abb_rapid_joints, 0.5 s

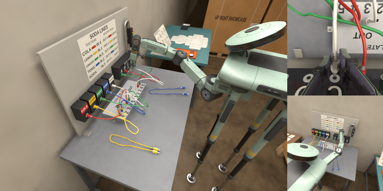R joints 29 107 -80 55 97 -100 15, 893 3 204, 15 3 -99, -22 98 0, 17. Torso joints 618. Base. Camera 170 938 915, 41 -62 -66, -84 -55 -1
MoveAbsJ [29.5,107.4,-79.8,55.1,96.5,-99.5,15.5], vmax, fine, tool0;
g_MoveTo 16.7;
Set_torso [617.7];
Set_base [0.0,0.0,0.0];

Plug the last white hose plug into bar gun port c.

MoveAbsJ [25.7,107.3,-80.7,48.7,95.3,-100.0,12.2], vmax, fine, tool0;
g_MoveTo 0.0;
Set_base [0.1,0.0,0.0];
